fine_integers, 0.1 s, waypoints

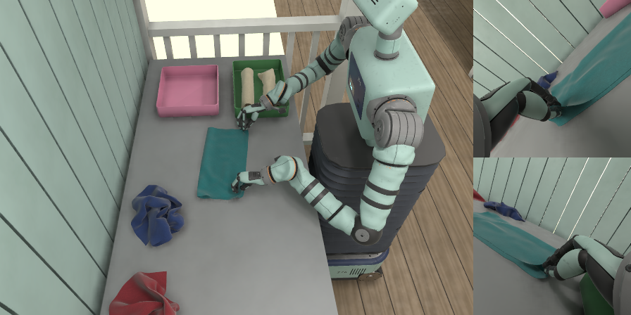R 451 -115 22, 37 44 -82, 91 0 41, 0, tips 9 34 104, 17 38 104, 3 46 106. L 480 178 24, 41 0 -91, -91 0 -41, 0, tips 12 -32 105, 18 -44 106, 3 -44 105. Base. Camera 483 920 1067, 0 -65 -76, -100 2 -2
45149,-11517,2230,-19918,-22092,-9365,0,913,3413,10352,1733,3812,10408,314,4591,10555,47967,17824,2429,-19891,19908,-4266,0,1194,-3246,10510,1769,-4422,10576,331,-4421,10463,0,0,0

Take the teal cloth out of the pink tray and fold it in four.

45150,-11529,2219,-19920,-22090,-9366,1898,1283,2409,10447,1786,5477,10592,327,5573,10544,47985,17840,2443,-19891,19908,-4260,1985,1268,-2297,10413,1805,-5563,10547,332,-5475,10475,7,-13,0
